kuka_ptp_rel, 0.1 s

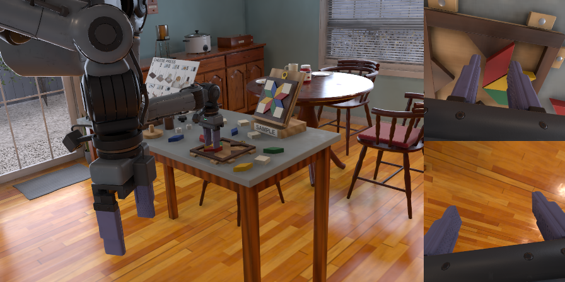R joints -32 107 14 119 -67 4 127, 356 -448 280, 0 0 -100, 0 100 0, 94. L joints -6 -11 61 106 1 -93 -4, 189 531 46, 0 0 -100, -86 51 0, 37. Torso joints 689. Base. Camera 646 -936 607, -28 90 -34, 96 28 -7

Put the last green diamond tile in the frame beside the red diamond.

R: PTP_REL {A1 0.12, A2 -0.10, A3 -0.08, A4 0.02, A5 -0.10, A6 -0.04, A7 -0.05}
L: PTP_REL {A1 0.66, A2 1.87, A3 -2.36, A4 -1.41, A5 -0.14, A6 -0.42, A7 0.81}
L: GRIP(43.0)
